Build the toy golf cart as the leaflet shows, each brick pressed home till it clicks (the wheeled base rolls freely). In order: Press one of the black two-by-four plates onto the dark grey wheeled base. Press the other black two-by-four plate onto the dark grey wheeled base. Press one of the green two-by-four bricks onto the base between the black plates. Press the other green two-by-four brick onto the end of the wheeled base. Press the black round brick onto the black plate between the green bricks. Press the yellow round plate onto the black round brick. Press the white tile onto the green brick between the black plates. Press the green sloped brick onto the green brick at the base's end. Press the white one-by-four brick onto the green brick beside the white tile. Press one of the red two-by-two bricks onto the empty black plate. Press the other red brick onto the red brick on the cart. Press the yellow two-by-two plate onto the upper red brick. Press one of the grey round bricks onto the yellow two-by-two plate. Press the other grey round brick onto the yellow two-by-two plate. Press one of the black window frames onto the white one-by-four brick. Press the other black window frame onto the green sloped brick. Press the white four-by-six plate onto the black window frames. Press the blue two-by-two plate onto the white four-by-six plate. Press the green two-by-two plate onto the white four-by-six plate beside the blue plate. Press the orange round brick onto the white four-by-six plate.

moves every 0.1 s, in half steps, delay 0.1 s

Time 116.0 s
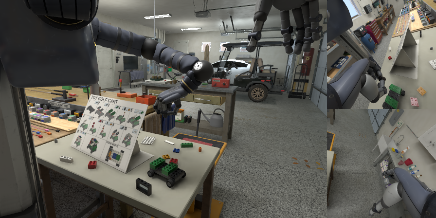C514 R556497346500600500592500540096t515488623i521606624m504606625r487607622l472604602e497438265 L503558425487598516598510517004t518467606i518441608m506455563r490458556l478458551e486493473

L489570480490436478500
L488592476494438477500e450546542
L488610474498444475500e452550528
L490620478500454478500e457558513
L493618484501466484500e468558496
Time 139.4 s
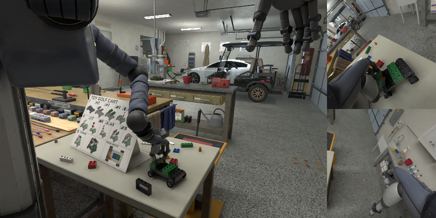C514 R555497347500600500592500540096t515488623i521606624m504606625r487607622l472604602e497438265 L499604419500600499435500424004t518467606i518441608m507456565r490458558l478459553e472522472

L500508500l500500499e486516502
L498508502e484516501
L498508502e486514500
Le492508501
hold
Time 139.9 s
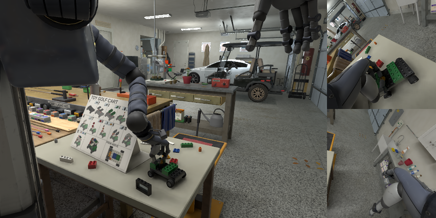C514 R555497347500600500592500540096t515488623i521606624m504606625r487607622l472604602e497438265 L499604419501600500435500424004t518467606i518441607m507455563r490457557l478459551e469525472

hold
hold
hold
L500502502
L500500502
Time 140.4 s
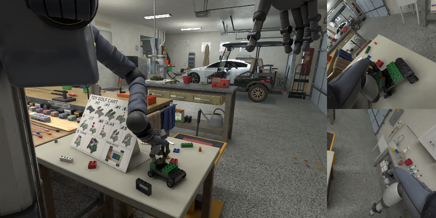C514 R555497347500600500592500540096t515488623i521606624m504606625r487607622l472604602e497438265 L499604419501600499435500424004t518467606i518441607m507455563r490457557l478459551e469525473

hold
hold
hold
Lt500498499i500503499
Lt500500499i500501500
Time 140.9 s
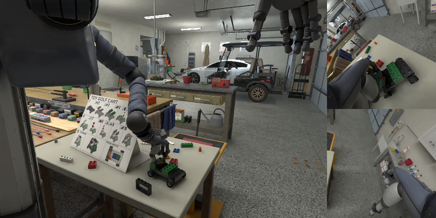C514 R555497347500600500592500540096t515488623i521606624m504606625r487607622l472604602e497438265 L499604419500600499435500424004t518467606i518441608m507455563r490457557l478459551e469525473

Lt500502500i500498500
Lt500503500i500497500
Lt500504500i500495500
Lt499505501i499493500m500501505r500500502l500500501
Lt499504500m500500506r500502506l501502506
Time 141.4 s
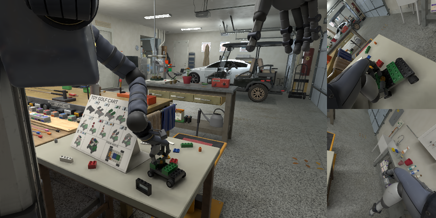C514 R556497347500600500592500540096t515488623i521606624m504606625r487607622l472604602e497438265 L499604419500600499435500424009t518470606i518438608m507455563r490457557l478459551e469525473

Lm500500506l501502505
Lm500501505r500500502l500500502
Lm500501504r500500502l500500502
Lm500501503l501501503
hold
